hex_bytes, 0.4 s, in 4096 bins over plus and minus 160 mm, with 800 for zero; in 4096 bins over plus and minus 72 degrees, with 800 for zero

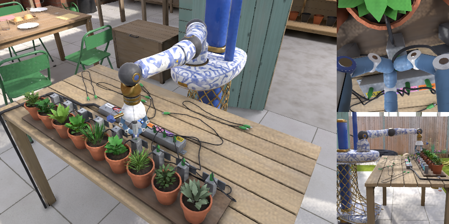R -131 621 718, -1 100 -3, -18 2 98, 2, tips 0 -7 132, 10 4 132, -9 1 132. Base. Camera 736, -1 58 81, 100 1 0

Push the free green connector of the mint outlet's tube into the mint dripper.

80280582A800800800FFF8008527C37957BD7A086F7C4799800800800
